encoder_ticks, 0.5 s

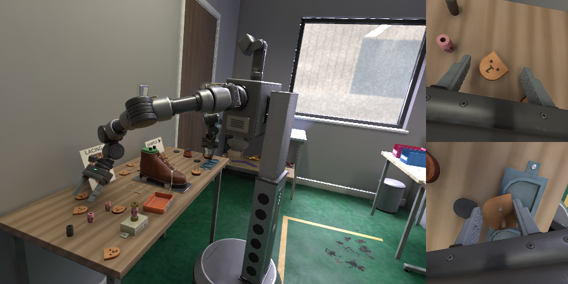R joints 92 -16 -129 120 -75 -16 96, 349 -88 57, 22 -27 -94, -77 -63 0, 49. L joints 72 64 -104 76 -74 -43 23, 421 721 58, -5 70 -72, 100 7 0, 79. Torso joints 805. Base. Camera -401 1191 544, 47 -84 -26, -85 -51 9
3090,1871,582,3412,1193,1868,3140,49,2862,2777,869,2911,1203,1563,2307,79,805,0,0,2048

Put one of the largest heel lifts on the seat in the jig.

3073,1910,601,3394,1186,1941,3332,39,2862,2777,869,2911,1204,1563,2307,79,805,0,0,2048
